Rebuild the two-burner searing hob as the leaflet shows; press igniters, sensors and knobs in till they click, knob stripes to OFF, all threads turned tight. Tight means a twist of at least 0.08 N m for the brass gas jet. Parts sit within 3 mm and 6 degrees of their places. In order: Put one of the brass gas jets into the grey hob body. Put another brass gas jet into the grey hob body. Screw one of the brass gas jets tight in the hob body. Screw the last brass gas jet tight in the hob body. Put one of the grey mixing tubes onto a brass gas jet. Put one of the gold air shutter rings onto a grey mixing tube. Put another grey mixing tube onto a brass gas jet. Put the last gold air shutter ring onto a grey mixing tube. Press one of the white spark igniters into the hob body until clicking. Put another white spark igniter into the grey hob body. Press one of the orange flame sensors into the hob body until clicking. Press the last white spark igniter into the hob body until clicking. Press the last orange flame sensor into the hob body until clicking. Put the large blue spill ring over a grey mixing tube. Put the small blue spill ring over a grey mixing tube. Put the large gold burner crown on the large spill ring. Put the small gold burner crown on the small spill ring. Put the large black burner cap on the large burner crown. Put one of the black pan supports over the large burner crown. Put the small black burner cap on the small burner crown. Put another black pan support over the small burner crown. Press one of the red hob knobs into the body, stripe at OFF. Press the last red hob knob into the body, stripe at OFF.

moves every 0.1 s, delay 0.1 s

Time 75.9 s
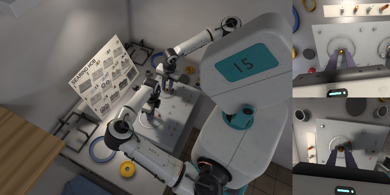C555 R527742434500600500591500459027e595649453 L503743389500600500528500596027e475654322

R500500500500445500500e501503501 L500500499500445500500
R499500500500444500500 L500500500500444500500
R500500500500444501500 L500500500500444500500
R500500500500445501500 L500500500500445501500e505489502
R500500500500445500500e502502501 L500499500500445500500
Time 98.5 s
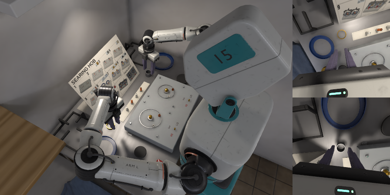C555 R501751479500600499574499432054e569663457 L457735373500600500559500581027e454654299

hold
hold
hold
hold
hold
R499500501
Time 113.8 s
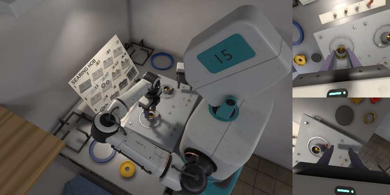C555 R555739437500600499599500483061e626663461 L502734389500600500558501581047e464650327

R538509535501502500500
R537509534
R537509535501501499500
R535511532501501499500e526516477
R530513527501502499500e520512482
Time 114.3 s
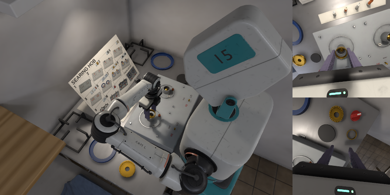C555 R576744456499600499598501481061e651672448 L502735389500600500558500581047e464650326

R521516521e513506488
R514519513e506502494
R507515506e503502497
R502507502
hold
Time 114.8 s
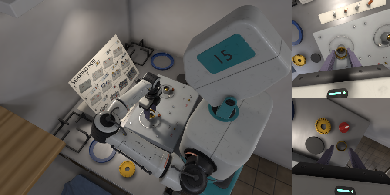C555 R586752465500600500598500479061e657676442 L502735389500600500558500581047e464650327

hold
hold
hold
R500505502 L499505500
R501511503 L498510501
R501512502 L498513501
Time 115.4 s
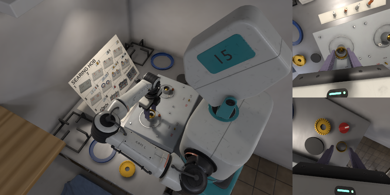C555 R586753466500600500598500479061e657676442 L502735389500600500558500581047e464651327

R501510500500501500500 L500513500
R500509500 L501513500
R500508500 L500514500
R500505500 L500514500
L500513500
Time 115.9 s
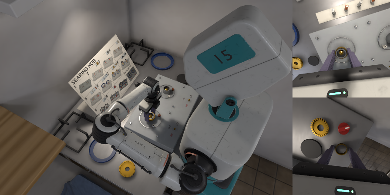C555 R586759466500600500598500478061e656676443 L502743389500600500558500581047e464655328

L500507500501500500500
L500503500
hold
hold
R500500500500500500460 L500503499500500500511
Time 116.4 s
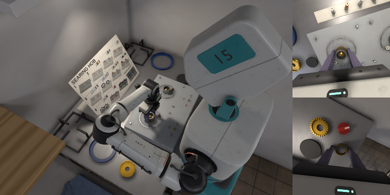C555 R587759466500600500598500478061e656675443 L502746389500600500558500581047e463656328

R500500500500500500460
R500500500500500500460
hold
hold
R499500500499500500460
R499500500499500500490
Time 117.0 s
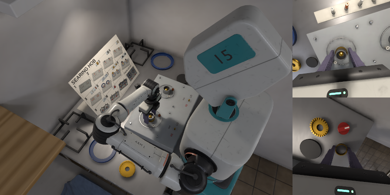C555 R587759466500600500598500478047e656676443 L502746389500600500558500581058e463656328

R500500500500500500490
R499495500500500500490 L500496499e500494498
R498486499 L500483499e501488497
R494480497 L500467500e501482494
R488479494500501500500 L500456500e502478492
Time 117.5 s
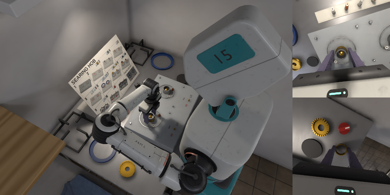C555 R586756466500600499598500478047e656676443 L502743389500600500558500581058e464654328

R480480489500502500500 L498457501500501500466e503479493
R472481485500502500500 L496468502499502500500
R464483481500502500500 L492482505499502500500
R459484478500503500500 L485494509500502500500
R456485476 L476505514500503500500
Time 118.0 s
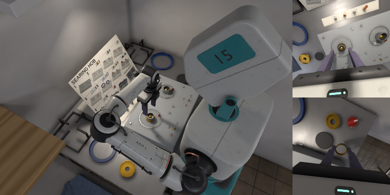C555 R574746459500600500597500475047e648672450 L500724390500600500560500580058e465645325

R455484476499502501500e455479522 L469516518500503500500
R456484477499503501500e453476518 L465524522500503500500
R456485477500503500500e450477515 L463527523501503500500
R456485476500503500500 L462529523501503500500
R456485476 L463529523501503501500
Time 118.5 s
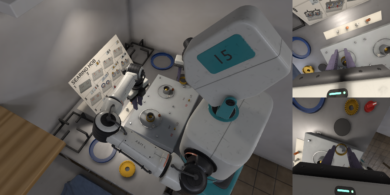C555 R550737447500600500595500470047e622660461 L484733400501600499564500577024e464654329

R458487478499502501500 L468528520501502501500
R463491480499503501500 L478526514501502501500
R472499485500503501500 L488519508
R482507490
R491509495 L499501502
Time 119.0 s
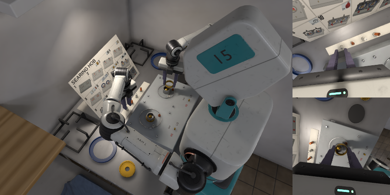C555 R529732435501600500594499465047e598653463 L469747409501600500567500574024e467665335

R497506498 L500500501
hold
hold
R500499501
R500501501 L499503501
R500505501 L498508504
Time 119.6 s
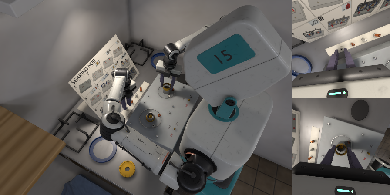C555 R526735434500600500594500465047e595654463 L469747409500600500567500574024e467665335

R501509501500501500500 L499514505
R501512501 L499517503
R500513500 L500516501
R500514499 L500513500500500500500
R500518500e496503500 L500509500
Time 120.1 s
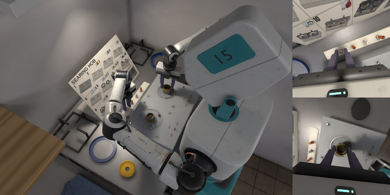C555 R526739434500600500593500464047e595656463 L468754411500600500567500574024e468669337

R501515500
R500509500 L500500500
R500505500
hold
hold
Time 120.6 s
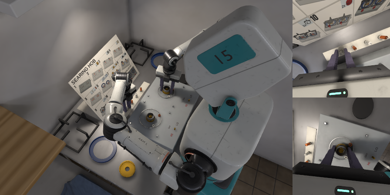C555 R526745434500600501593501464047e593657463 L468756411500600500567500574024e468670338

hold
R500503500499500500511 L500500500500500500476
hold
hold
hold
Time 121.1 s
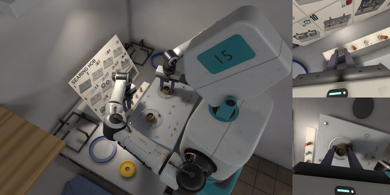C555 R526745434500600500593500464047e593658463 L468756411500600500567500574016e468670338

hold
hold
hold
hold
R500492500 L500494500
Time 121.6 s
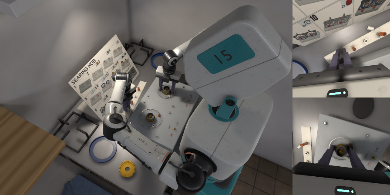C555 R526746434500600500593500464058e593658463 L468756411500600500568500574014e468670338

R500478500 L500482500
R500464500500500500466 L502475498
R500456500 L506473495
R497460500500499500500 L514475488e494479489
R492473500500497500500 L522476480500501500500
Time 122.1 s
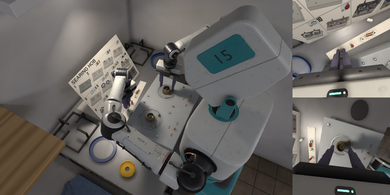C555 R526732434500600500593500464058e596653463 L470747410500600500567500574010e467665336

R484487499500496500500 L530478472
R475499499500497499500 L536480467
R466509499501497500500 L539482465
R458518499501497500500 L539484464
R453523499500497500500 L538487465e498484486
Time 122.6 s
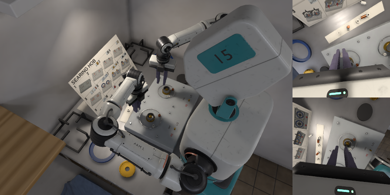C555 R516726434500600500595500469024e586650460 L486735395499600501568500573010e462654324

R451525498500497501500 L535492468e499486489
R451526499500496501500 L530499473
R451526499500496501500 L524505479
R459526499501497501500 L516512486499501499500
R473524500501498502500 L509519492
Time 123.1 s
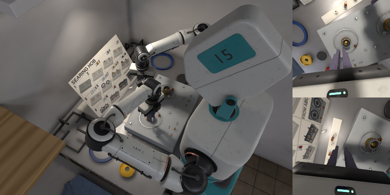C555 R490739433501600499597499476024e561658452 L503732379499600501568500573010e461648319

R486518501 L505517496
R494509501501499501500 L502509499
hold
hold
hold
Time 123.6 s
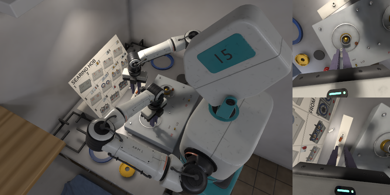C555 R482747433500600500598500478024e554663447 L506738376500600500569500573010e461651320

hold
R497500509499493500495
R494499518499486500500
R492499523500484500500
R492499524500484501500
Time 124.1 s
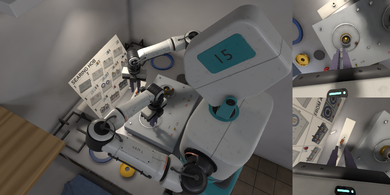C555 R481747437500600499599500488024e554664448 L506738376500600500569500573010e461651320

R492499525500484501500
R492499525501484500500
R492502522501485500500
R493505518501484500500
R496504511501471501500
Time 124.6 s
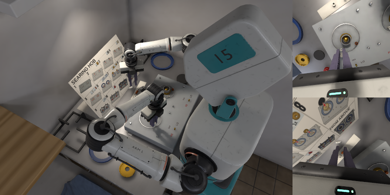C555 R476747450500600499598500518019e551667445 L506738376500600500569500573010e461651320

R499502503500457501500
R500500501500451500500
R500500500501450500500
R499500500501450500500
R500500500500449500500
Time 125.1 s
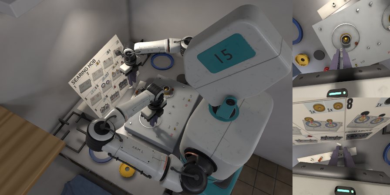C555 R475748452500600500559500581019e549669444 L506738377500600500569500573010e461651320

R500500500500449500500
R500500500500453500500
R500500500500471500500
R500500500500490500500
hold
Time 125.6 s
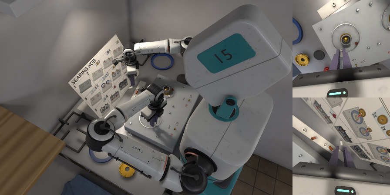C555 R475748452500600500481500598019e549670444 L506738376500600500569500573010e461651320

hold
R500512499500503500500 L500500500500519500500
R501522499500504500500 L500500501500535500500
R501520499499503500500 L498503504500526500500
R500510500 L496506507
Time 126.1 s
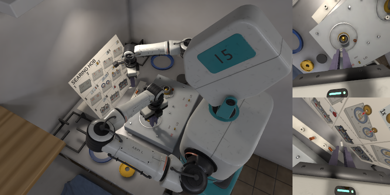C555 R476753452500600500483500599019e549672444 L506738377500600500585500552010e460652320

R499507500 L497510506e502502505
R499508500e499500498 L499512502500500500500
R500509500e500502499 L500512500
R500507500e499503499 L500512500
R500505500 L500509500
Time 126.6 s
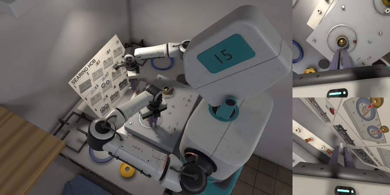C555 R476758452500600499484501599019e549675443 L505743379500600500589500545010e461654322

hold
hold
R500501500
hold
hold
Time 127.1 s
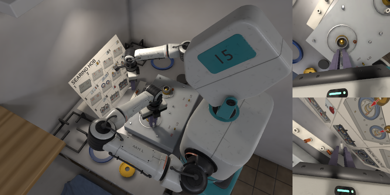C555 R476759452500600499484501599019e548675443 L505743379500600500589500545010e461654322

L500503500
L500499500
L500498500
hold
hold
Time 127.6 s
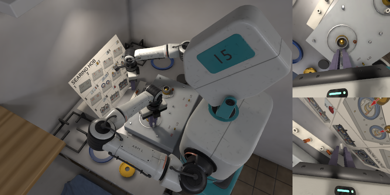C555 R476759452500600499484501599019e549675443 L505743379500600500589500545010e461654322

hold
R500500500501500500481 L500498500500500500511
hold
R500500500500500500500
hold
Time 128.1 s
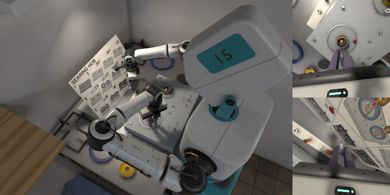C555 R476759452500600500484500599012e549675443 L505743379500600500589500545022e461654322

hold
hold
R500500500 L500500499
R501497500 L500498500
R501494499 L500494500
R502489499 L500490500
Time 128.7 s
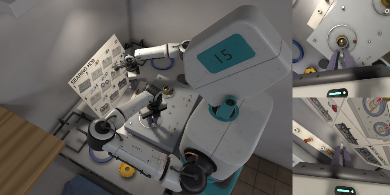C555 R476758452500600500484500599011e549675443 L505742379500600500589500545021e461654321

R502485499 L500487500
R503483499 L500485500
R503483498 L500485500
R503485498 L500487500
R503489498 L500490500
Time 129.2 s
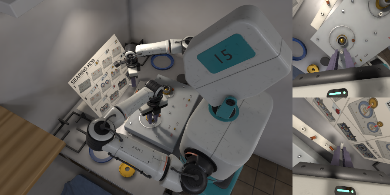C555 R477750451500600500484500599011e551670445 L505734379500600500589500545021e461651320

R502494499 L500495500
hold
hold
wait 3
R500500499
hold
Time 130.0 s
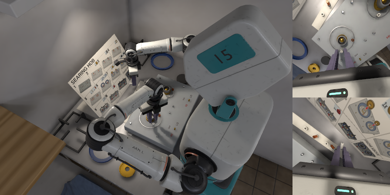C555 R478748451500600500484500599011e552669446 L505732379500600500589500545021e461649320

hold
hold
R506499500500508499500
R512498499500516498500
R514497499500518498500
R514496499500518498500
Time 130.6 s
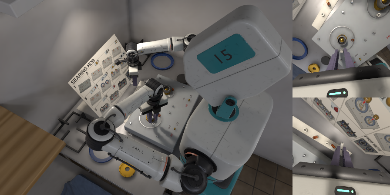C555 R480747450502600500496500600011e554668448 L505732379500600500589500545021e461649320

R513496499499518498500
R513496498499518497500
R514497498499518497500
R514497498499518498500
R514496498499518498500
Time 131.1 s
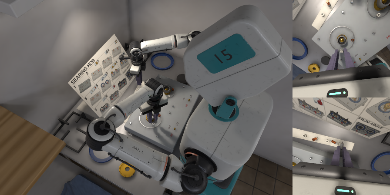C555 R488745450505600498530500595011e559666451 L505732379500600500589500545021e461649320

R513496498499518498500 L499500501500500500503
R513497499499518498500 L494500508
R513497499499518497500 L488501517
R513497498498518497500 L480505529
R513497497498518498500 L473509538
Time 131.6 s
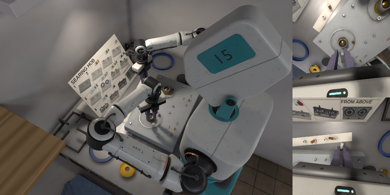C555 R495743449508600494560500580011e564664455 L502733382500600500589500545024e461650321

R513496498498518499500 L470511543
R513496498498518498500 L469511544
R513496498498518498500e514494506 L469511544e515512527
R513497498498518499500 L469512543501499501500
R513496498498518499500 L472512540
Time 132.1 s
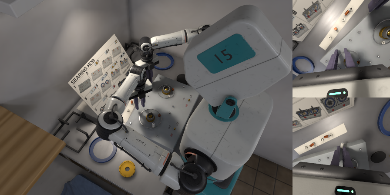C555 R502741448507599488584500554011e572662458 L486738405501600499589500545024e467658334

R512496498498518499500 L476514535
R512496498498518499500 L483516525
R513497498497518499500 L490517515
R513498498497518499500 L495511507
R512499498498518499500
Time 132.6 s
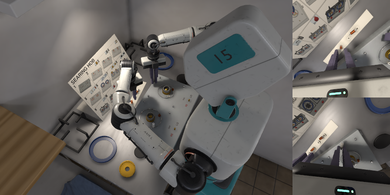C555 R509739447504598482597500523011e581661461 L475746420501600499589500546024e476667346

R510503498498515499500
R508506498498512500500
R505505499499507500500
hold
hold
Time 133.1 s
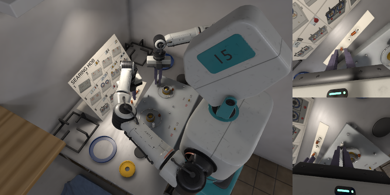C555 R514741446499598479600500497011e589662463 L475747421500600500589500546024e476668347

R500500500500500500500
L500501501
R500501501 L500506502
R499504501 L500511502
R499508500 L500514501
R500511500 L500514501
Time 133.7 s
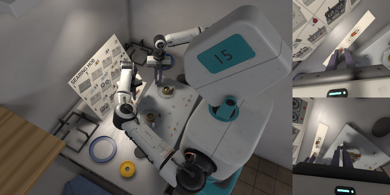C555 R514742446499598479600500497011e589662463 L475749421500600500589500546024e477669347

R500508500 L501512500
L501510500
L500506500
hold
hold
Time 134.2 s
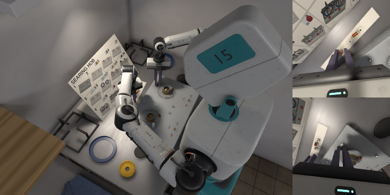C555 R514745446499598479600500497011e588664463 L475755422500600500589500546024e478672348

hold
R500500500500500500513 L499500500500500500475
hold
hold
hold
hold
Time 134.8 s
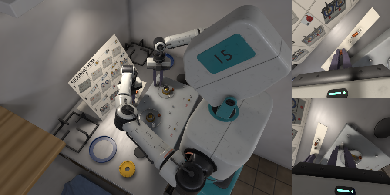C555 R514745446499598479600500497024e588664463 L475755422500600500589500546010e478672348

hold
R500495500 L501493500
R500487500 L500482500
R500484500497500500500 L502474498500498500500
R500487500492500501500 L507473495500495500500
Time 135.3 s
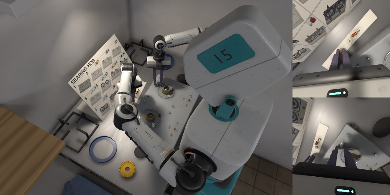C555 R514741446499598478600500497024e588663463 L475750422500600500589500546010e477670348

R500493501488501501500 L513476491500491500500
R500495502485501500500 L522479484499487499500
R500496503484501500500 L529482478499484499500
R500497503484501501500 L533484475500483499500e490478485
R501498503484501501500 L535487474500483499500e492480486
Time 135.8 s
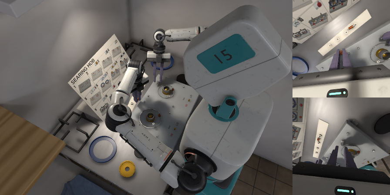C555 R514737447498589455600500495024e589666464 L486738414500600501576500565010e472661341

R500498503484501501500 L537489473499483499500
R500498503484501501500 L537490473499483499500
R500499503485500501500 L537491473499483499500
R500500502489500500500 L535496475499483499500
L531502478499483499500
